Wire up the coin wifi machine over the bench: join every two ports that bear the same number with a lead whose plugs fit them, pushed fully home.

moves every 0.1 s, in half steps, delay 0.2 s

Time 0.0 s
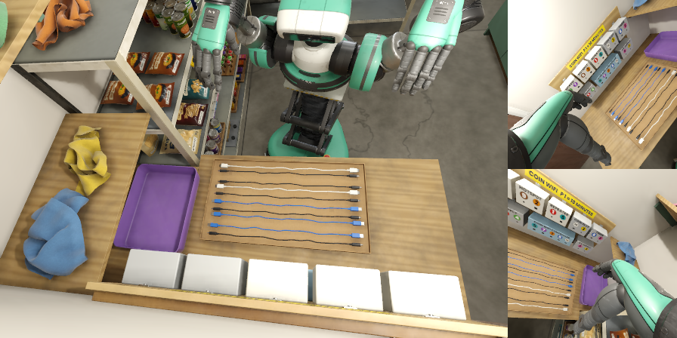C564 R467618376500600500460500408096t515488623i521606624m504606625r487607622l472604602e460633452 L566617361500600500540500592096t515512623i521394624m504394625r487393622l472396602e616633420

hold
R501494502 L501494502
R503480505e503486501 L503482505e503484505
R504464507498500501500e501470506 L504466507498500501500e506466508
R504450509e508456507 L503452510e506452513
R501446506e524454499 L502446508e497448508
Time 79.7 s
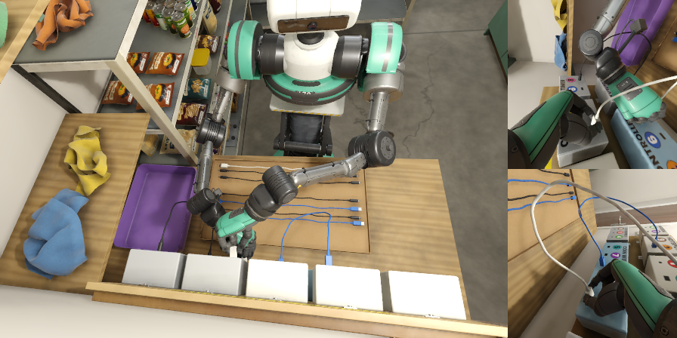C564 R465705275496572431600501496003t516534624i517558625m507545563r490543556l478542551e432700380 L466666274491573432599501488001t521462623i516438626m507455563r490457556l478458551e557669338

hold
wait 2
R499506480 L511514468
L513516467
R499504480 L514512466
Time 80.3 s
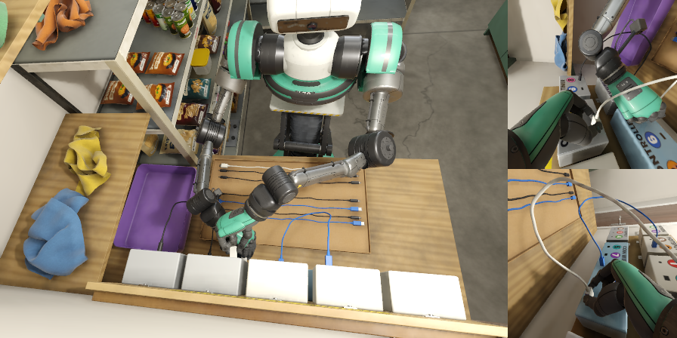C564 R465705275496572431600501496004t516533624i517558625m507545563r490543556l478542551e432700380 L466666274491573432599502488001t521462623i516438626m507455563r490457556l478458551e557669338

R499502480 L513508467
R499504480 L513510467
R499506480 L512514470
R499504480 L512512470
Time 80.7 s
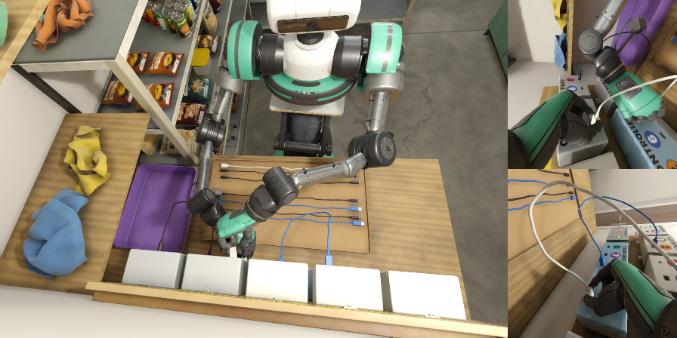C564 R465704275496572431600501496004t516533624i517558625m507545563r490543556l478542551e432700380 L466667274491573432599502488000t522461622i516437626m507455563r490457556l478458551e557669338

R499502480i506465480 L511508468
L512510470
R499506480 L512512470
hold
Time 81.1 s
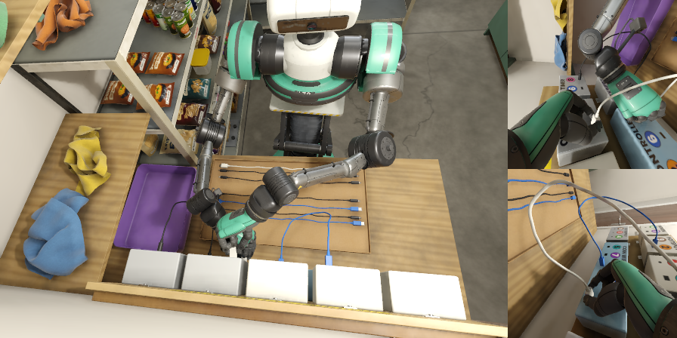C564 R465704275496572431600501495004t516533624i517558625m507545563r490543556l478542551e432700380 L466667274491573432599502488000t523460622i516436626m507455563r490457556l478458551e557669338

hold
R498508479t498532485i505467482 L514514469t497473487i506537482
R500508478t498528488i505470485 Lt497476490i506534485
R500504478t497526490i504473487 L514510469t496479491i505532486
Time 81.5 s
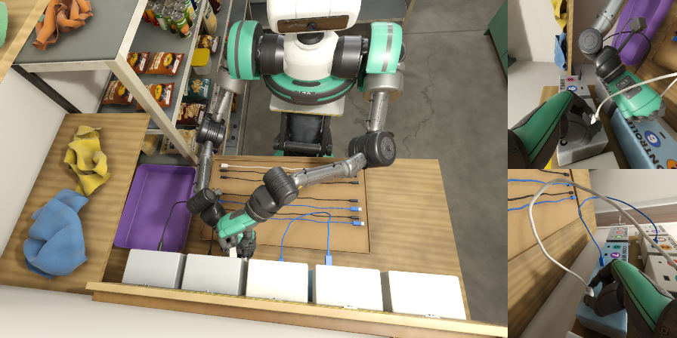C564 R465705275496572431600501495004t516533624i517558625m507545563r490543556l478542551e432701380 L466667274491573432599502488000t522460622i516436626m507455563r490457556l478458551e557669338

R500500478t496524490i503475488 L514508469t496481492i505530488
R500504478t496523491i504476489 L514510469t496482493i505529489
R500508478t496522492i503477490 L513514471t495484493i505528489
R499506480t501522492i502479491 L513510471t495484494i505528490
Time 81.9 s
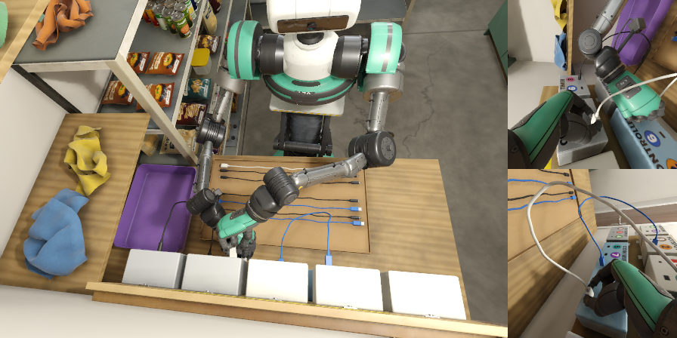C564 R465704275496572431600501495004t516533624i518558625m507545563r490543556l478542551e432700380 L466667274491573432599502488000t523459622i515435626m507455563r490457556l478458551e558669337

R498502479 L512508470t496485494i505527490
Rt502522493i504480492 Lt496486494
R499504480t500521493 L511512472
hold
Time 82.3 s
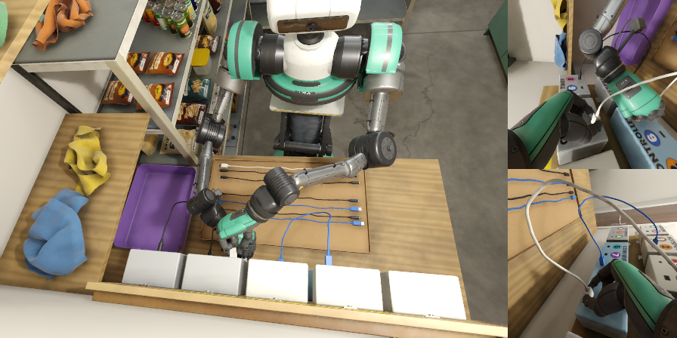C564 R465705275496572431600501496005t517532624i518558625m507545563r490543556l478542551e432700380 L466667274491573432599502488000t523459623i517434627m507455563r490457556l478458551e558669337

R501508484t497521492 Li501527490
Lt495485494i501526490
hold
hold
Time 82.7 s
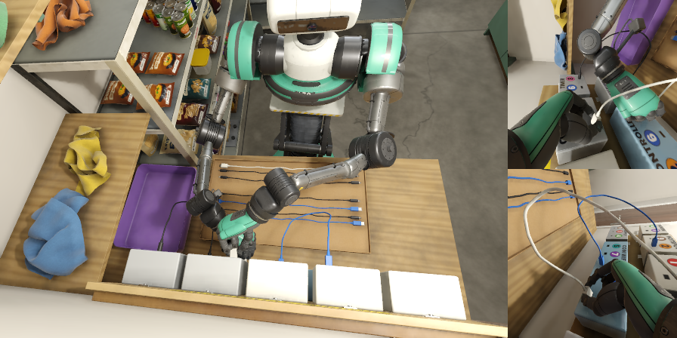C564 R465704274496572431600501495005t520532624i524557626m507545563r490543556l478542551e432700380 L466667273491573432599502488000t522460622i515435626m507455563r490457556l478458551e558669337

L512510474
hold
hold
R500504491 L512508479
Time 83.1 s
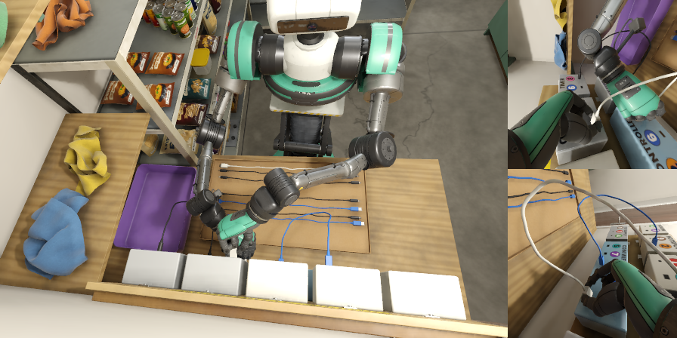C564 R465704274496572431600501495005t520532624i524557626m507545563r490543556l478542551e432700380 L466667273491573432599502488000t522459622i515435627m507455563r490457556l478458551e558669337

R500502496t498521493i496480491 L513506482
R500502496 L513502482t497486495
L513500482
L513502482
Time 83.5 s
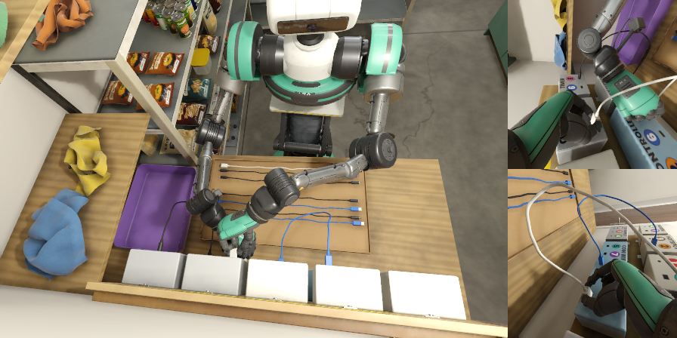C564 R465704274496572430600501495005t520531624i525557626m507545563r490543556l478542551e432701380 L466667273491573432599502488000t521459622i515434627m507455563r490457556l478458551e558669337

L512508483
Rt499522493i494480491 L511506481
L511502481
L512502483
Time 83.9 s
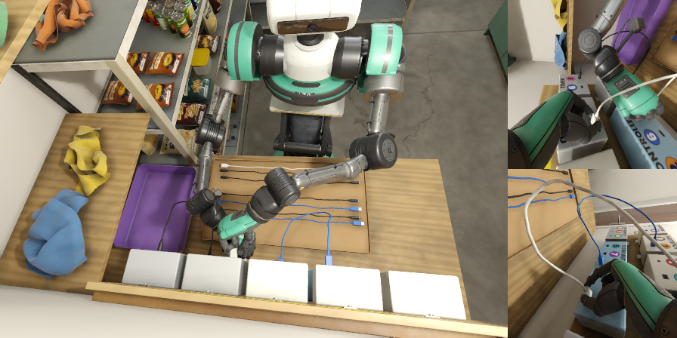C564 R465704274496572430600501495005t520531625i526557625m507545563r490543556l478542551e432701381 L467667273491573432599502488000t521459623i515434627m507455563r490457556l478458551e558669337

Rt501522492i494480490 L512506483
hold
hold
Rt503522492i500482492
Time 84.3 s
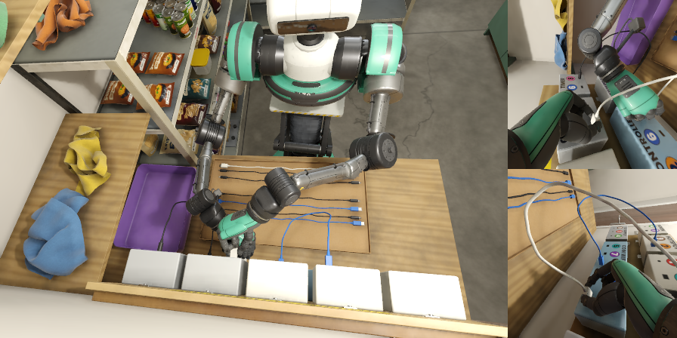C564 R465704274496572431600501495005t520531625i521557625m507545563r490543556l478542551e432701381 L467667273491573432599502488000t521460623i515434627m507455563r490457556l478458551e558669337

Lt499486494i504526491
hold
hold
hold
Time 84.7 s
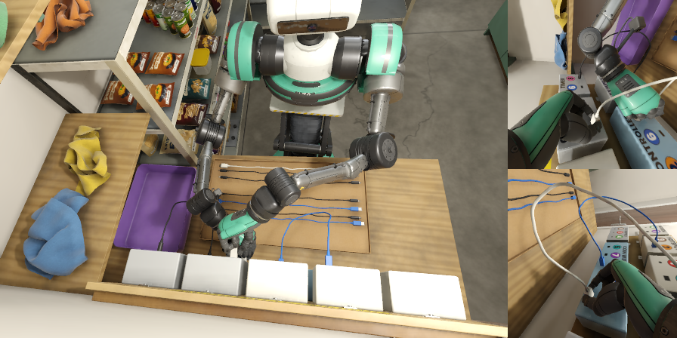C564 R465705275496572431600502496005t518532624i516558625m507545563r490543556l478542551e432701381 L467667273491573432599502488000t521460623i515434627m507455563r490457556l478458551e558669337

L512506483t501477489i507535485
L512502483t501472485i508540481
L512500483t501471485i508540480
Rt502521493i503482493 L512502483t501472485
L512506483
hold
L512502483
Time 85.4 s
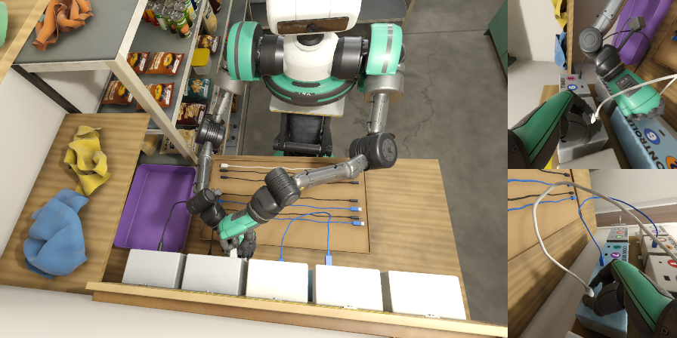C564 R465705275496572431600502496005t518532624i516558625m507545563r490543556l478542551e432701381 L467666273491573432599502488000t522458622i515434627m507455563r490457556l478458551e558669337

R499500489
L512504483
L512506483
hold
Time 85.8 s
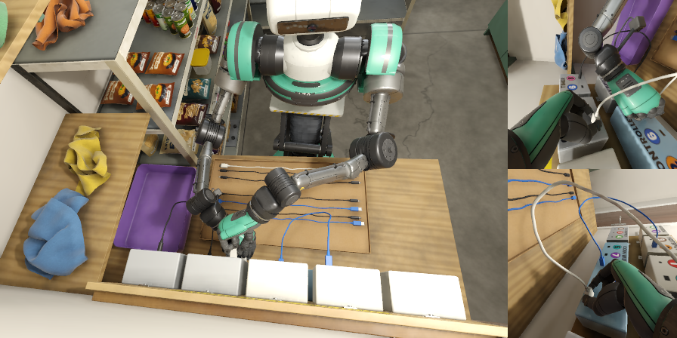C564 R465705275496572431600502496005t518532624i516558625m507545563r490543556l478542551e432701381 L467666273491573432599502488000t522458622i515434627m507455563r490457556l478458551e558669337

hold
hold
L512508483t501477489i507537484
Rt501521493i503481493 Lt500480491i506534486
L513504485t500482492i506532487
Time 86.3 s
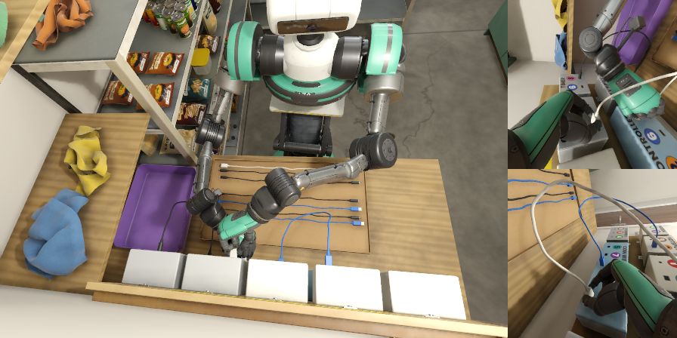C564 R465705275496572431600502496005t518532624i516558625m507545563r490543556l478542551e432701381 L467666273491573432599502488000t522458622i515434627m507455563r490457556l478458551e558669337

L513500485t500483493i506530489
L512504483t500484493i505529489
L512508483t500485494i505528490
L512506483
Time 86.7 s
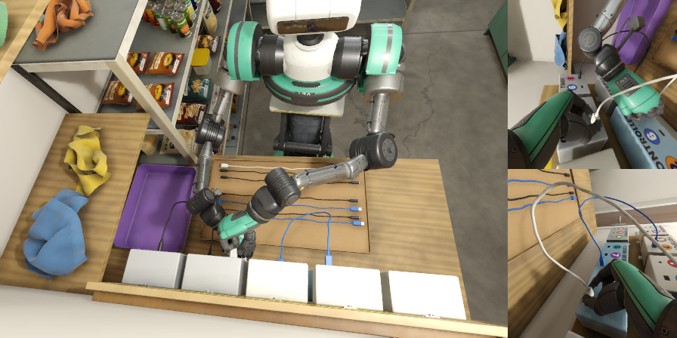C564 R465705275496572431600502496004t517533624i516559625m507545563r490543556l478542551e432701381 L467666273491573432599502488000t522459622i514434627m507455563r490457556l478458551e558669337

L511504486t499485494
Rt501520493i504480492 Li503527491
L510504484t501485494
hold
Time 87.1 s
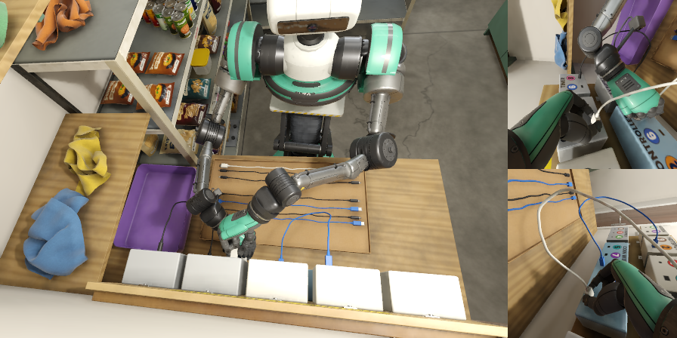C564 R465705275496572431600502496004t517533624i516559626m507545563r490543556l478542551e432701381 L467666273491573432599502488000t522460623i515434627m507455563r490457556l478458551e558669337

Li505526491
L512506483
hold
hold
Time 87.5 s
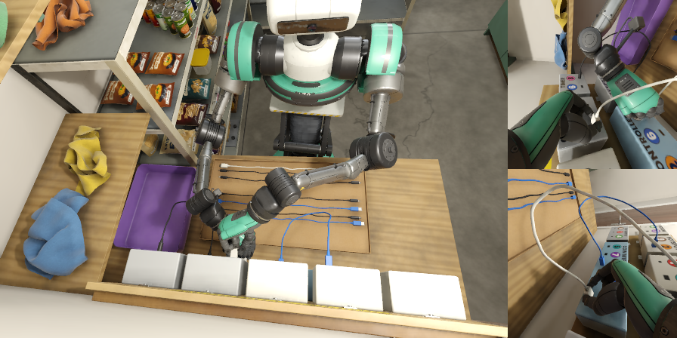C564 R464704275496572431600502496004t518533624i519559626m507545563r490543556l478542551e432701381 L467666273491573432599502488000t522460623i515434627m507455563r490457556l478458551e558669337

hold
hold
hold
hold
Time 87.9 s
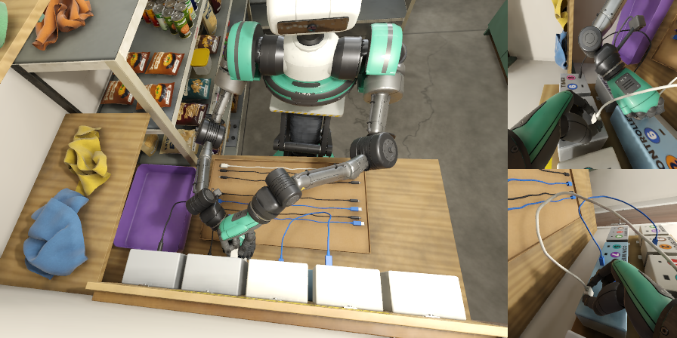C564 R464704275496572431600501496004t518533624i519559626m507545563r490543556l478542551e432701381 L467666273491573432599502488000t523460623i518434627m507455563r490457556l478458551e559669337

hold
Lt501486494i501527490
hold
Lt502481491i503532487
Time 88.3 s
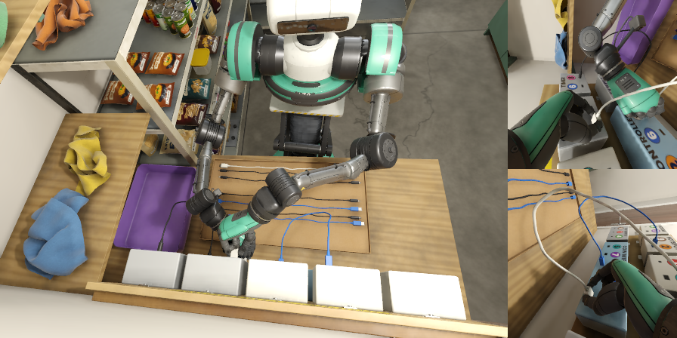C564 R464704275496572431600501496004t518533624i519559626m507545563r490543556l478542551e432701381 L467666273491573432599502488000t523460623i518434627m507455563r490457556l478458551e559669337

Lt503472485i506539481
L511504486t504471485i508540481
L510500484t504471484
hold
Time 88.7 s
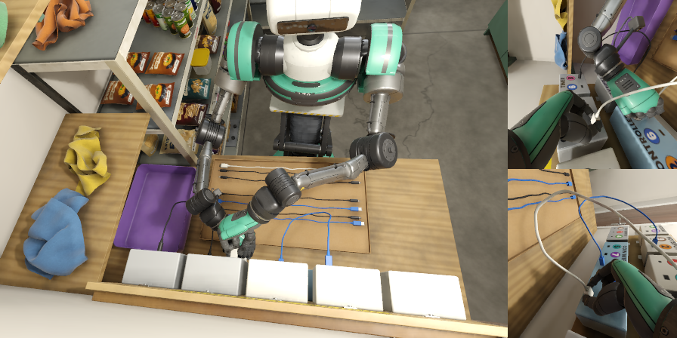C564 R464704275496572431600501496004t518533624i519559626m507545563r490543556l478542551e432701381 L467667273491573432599502488000t522459623i515434627m507455563r490457556l478458551e558670337

hold
L511506486
L511504486
L511502486
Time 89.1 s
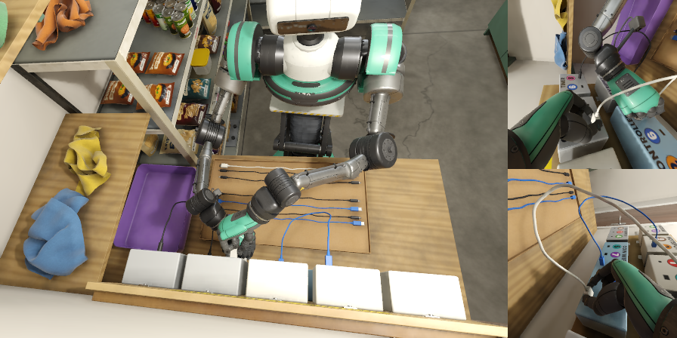C564 R464704275496572431600501496004t518533624i519559626m507545563r490543556l478542551e432701381 L467666273491573432599501488000t523458622i515434627m507455563r490457556l478458551e558669337

Lt503473485
L511504486
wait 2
L513506485t502475487i508538483
Lt502478489i507535485
L513504485t501481491i506532487
L513500485t502483492i506531488
L513504485t501484493i505529489
L511506486t501485494i505529490
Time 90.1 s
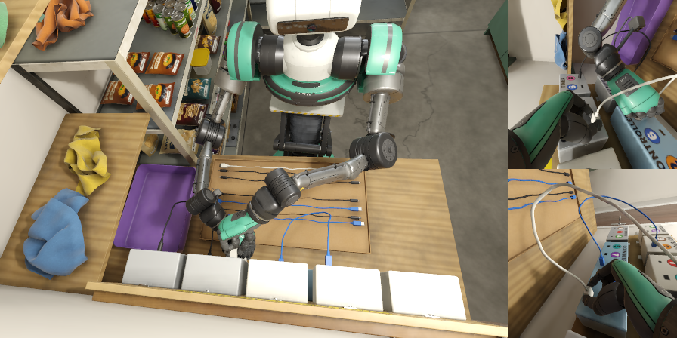C564 R464704275496572431600501496004t518533624i519559626m507545563r490543556l478542551e432701381 L467666273491573432599501488000t523458622i515434627m507455563r490457556l478458551e558669337

L513504485t501486494i504528490
L512502488
L511502486i505527491
L511504486i505526491
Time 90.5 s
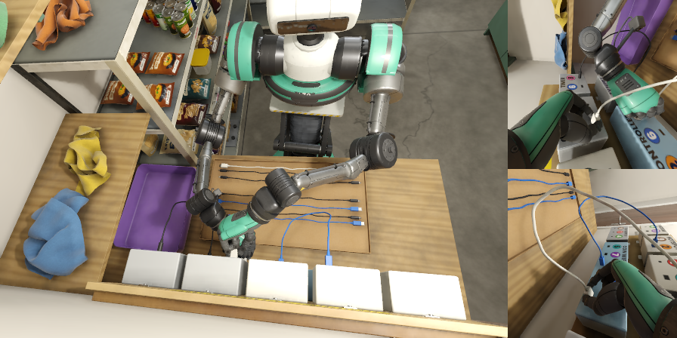C564 R464704275496572431600501496004t518533624i519559626m507545563r490543556l478542551e432701381 L467666273491573432599501488000t523459623i514434627m507455563r490457556l478458551e558669337

hold
Lt501486494
Li502527490
hold
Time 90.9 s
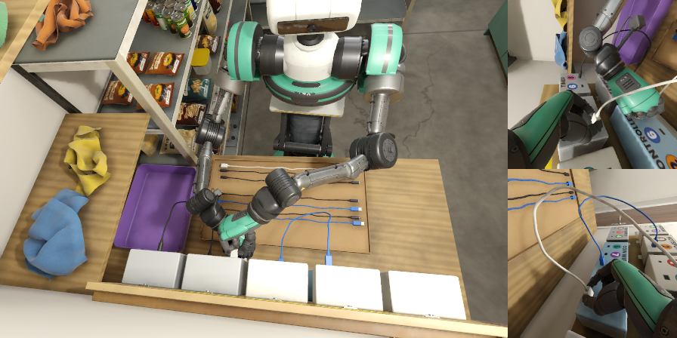C564 R464704275496572431600501496004t518533624i519559626m507545563r490543556l478542551e432701381 L467666273491573432599502488000t523459623i517433627m507455563r490457556l478458551e558669337

hold
hold
R502500495 L505502491
R499500498 L498500496
R500500500 L496500497t502485494i503525491
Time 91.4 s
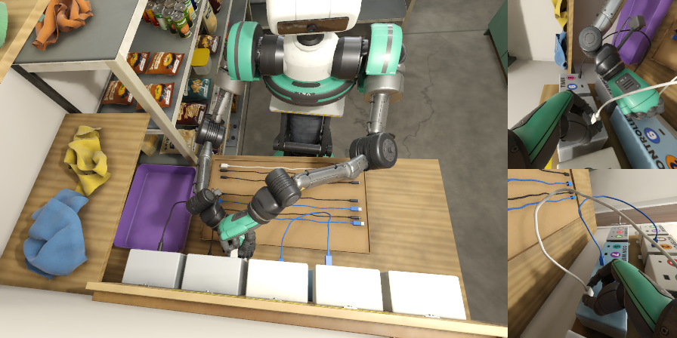C564 R464704275496572431600501496004t518533624i519559626m507545563r490543556l478542551e432701381 L467666273491573432599502488000t523460623i516434627m507455563r490457556l478458551e558669337

R500498500t502519493i501479491 L496500500
R500498500 Li504523492
R500500500t501513496i498485494 Lt502487495i503517495
Rt499505499i495495498 L497500499t501495499i501506499
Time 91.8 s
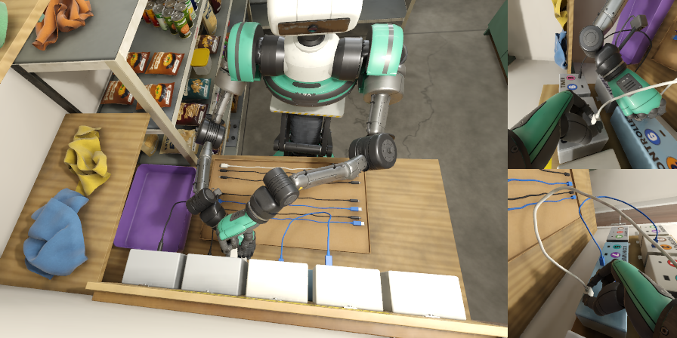C564 R464704275496572431600502495004t518533624i520559626m507545563r490543556l478542551e431701381 L466666273492573432599501489001t523462623i515436626m507455563r490457556l478458551e557669338

Rt498500500i497501500 L496500500t500501500i500499500
Rt500499500i501502500 Li499498500
Rt500499500i500502500 L496500497t500501499
Rt500498500i499502500 Lt500501500i500497500
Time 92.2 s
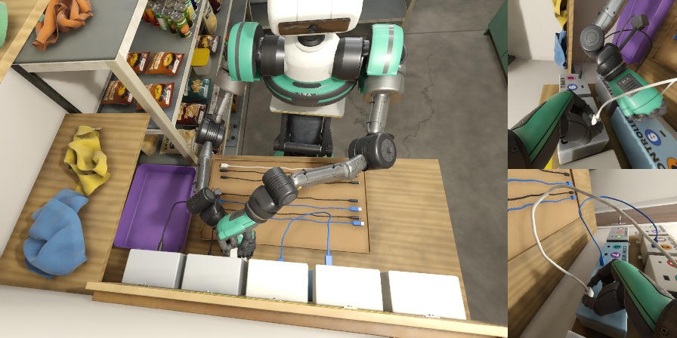C564 R464705275496572431600502495006t517531625i519560626m507545563r490543556l478542551e431701382 L466666273492573432599501490003t523463624i515435627m507455563r490457556l478458551e557669338

R501500502t499495500i499505500m500499502r500499501l500499501 L499500503t499505500i500496500m500500502r500501501l500501501
R503500510t499496500i498505500m500499505r500499502 L500500513496498500500t495507500i500499499r500500503l500500503
R504502521t498498499i497503499m500500506r500498506l501498505 L502502526493498499500t492507500i500501499m500502507r500501504l500501504
R504500527m499500506r500499504l501499503 L503502532490498498500t494504500m499502508r500503504l501502506
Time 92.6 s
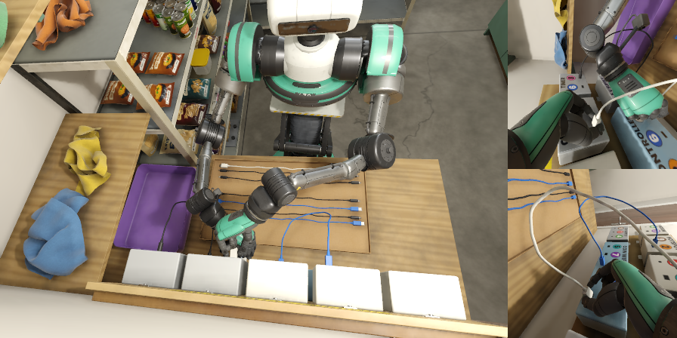C564 R464705275496572431600502495010t517529625i519563626m507545563r490543556l478542551e431701382 L465666273492573432599501490008t523467624i515432626m507455563r490457556l478458551e557669338

R503502525i498500500m499500506r500497504l501499506 L502502530493496499500i500501500m499500504r500502506
R503500514m500499504r500498503 L501500520496498500500i500501500m500500502l500501502
R501500506i499500500m500499503r500499503l500499504 Lm500500502l500500502
Rm500500502l500500502 Lm500500502r500500502
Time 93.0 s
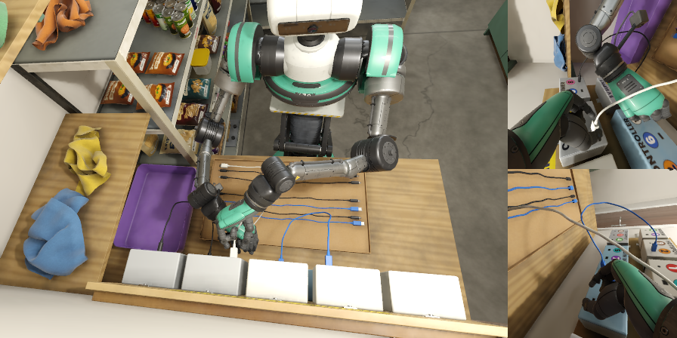C564 R465705280496572431600502495014t516527624i516566625m506544571r490540561l479540555e429703385 L466666279494569428600500492013t516473624i515433626m506457571r490460562l478460557e559672338

Rr500501501l500500501 Lm500500502
R500500500r500501501 Lm500500502
Rr500501501 Lm500500502r500500501l501501501
Rr500500502
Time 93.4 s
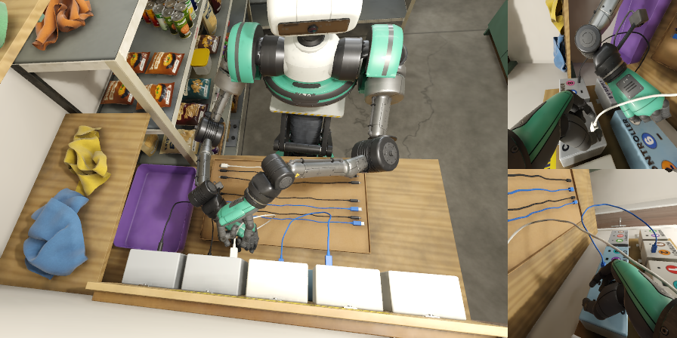C564 R465705280496572431600502495013t516527624i515567625m506544574r490539564l478539559e429704386 L466667279494568427600500492013t516473624i515433626m506457572r490460565l478460559e560673338

hold
hold
hold
hold
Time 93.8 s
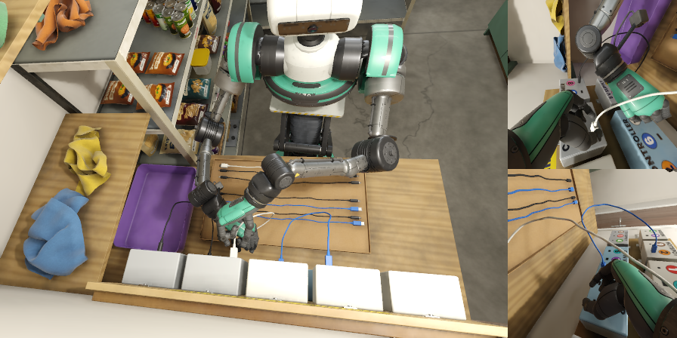C564 R465705281496572431600502495013t516527624i515567625m506544574r490540566l478539559e429704386 L466667279494568427600500492013t516473624i515433626m506457574r490460566l479461560e560673338

hold
hold
hold
L496502502t499497501i500506500
L495504503
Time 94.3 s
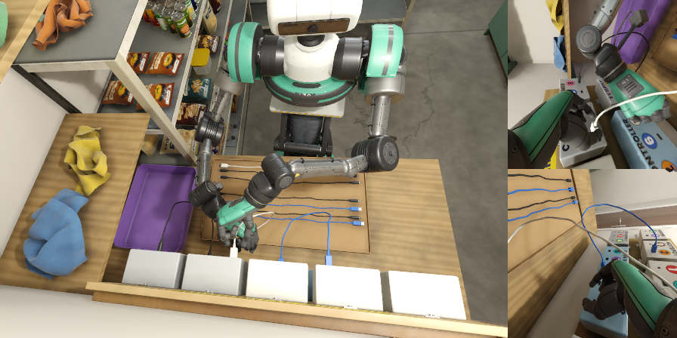C564 R465705280496572431600502495013t516527624i515567625m506544574r490540566l478539559e429704386 L466667279494568427600500492013t516473624i515433626m506457574r490460566l479461560e560673338

Lt499496500i500506500
L499500498t500495500i501504500
L500500496t500497499i500503499
L499498494t501492498i502509497m500500499r500500498l500499498
